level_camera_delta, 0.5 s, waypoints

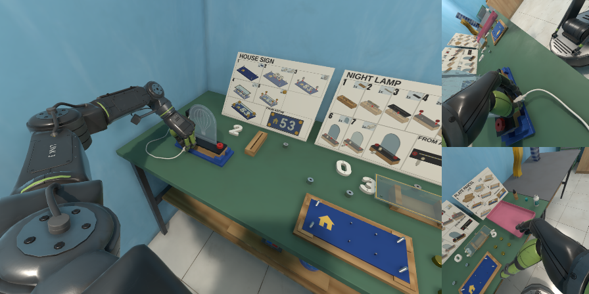R 473 198 -76, -6 65 76, 95 27 -17, 96, tips 15 -12 123, 21 106 124, 4 106 125, -13 107 122, -28 104 102. L -134 485 557, 8 99 14, -84 0 54, 8, tips 15 -34 124, 24 -57 126, 6 -57 125, -10 -43 56, -22 -42 51. Base. Head 39 41. Camera 1305, 0 66 75, 100 0 0

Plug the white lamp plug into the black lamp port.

R500500500500500500500 L502500505500500499492t501472487i497517493m499516492r500500500l500500500 B500500500
